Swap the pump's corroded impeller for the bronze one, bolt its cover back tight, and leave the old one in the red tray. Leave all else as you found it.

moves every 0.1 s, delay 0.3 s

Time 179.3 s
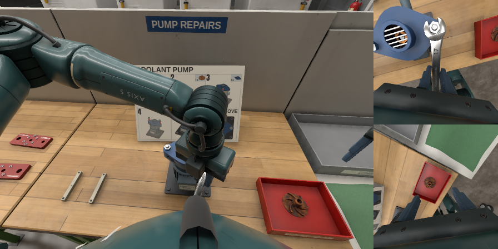C544 R595575293500600500556500417079e634537232 L511593298505600499584495446022e434523315 E503545

L498500501501488504500
L502500500501489503500
L505500498501490502500
L505500496501493501500
L502500493
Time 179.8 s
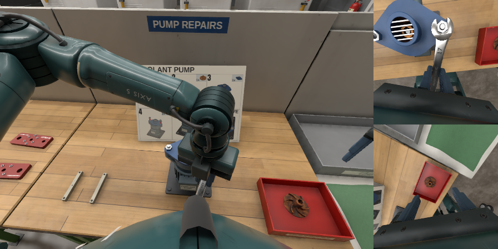C544 R595575293500600500556500417079e635537232 L512593297501600499592498461018e438522315 E503545

L500499488
L500497485
L500485487
L498473492500500500500
L484473500500494500500
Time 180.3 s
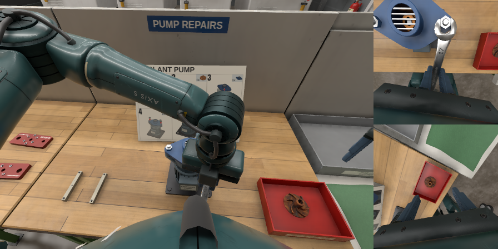C544 R595575293500600500556500417079e635537232 L513593294500600500596500471017e442521314 E503545

L470481506500487500500
L457490511500482500500
L451497513499479500500
L449501514500478500500e443499483
L452502513500479500500e448499479
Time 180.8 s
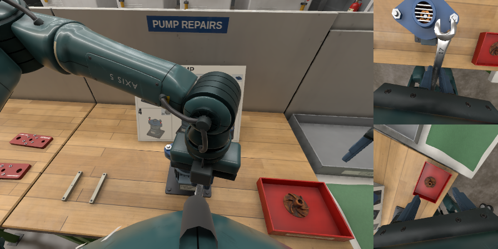C544 R595575293500600500556500417079e635537232 L507583292500600500598500479017e435515313 E503545

L468506508500486501500e467505487
L486510503500494501500e487507496
L497508501e498503500
hold
L500500500
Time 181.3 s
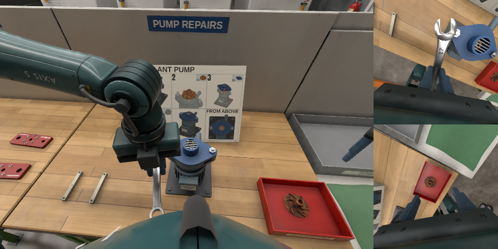C544 R595575293500600500556500417079e635537232 L483583299501600500599499515017e408516305 E503545

hold
L501500500
L505501498500502500500
L509503495500505500500
L514505491500508500500
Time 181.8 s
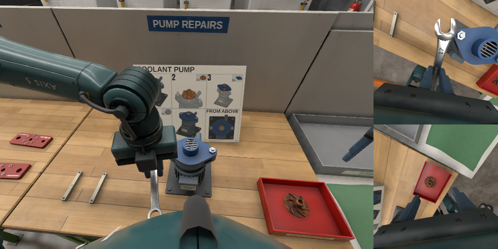C544 R595574293500600500556500417079e635537232 L482585299500600500599500516017e408516305 E503545

L518507490500510500500
L517509491500509500500
L512511494500506500500
L505511499500503499500
L500508502
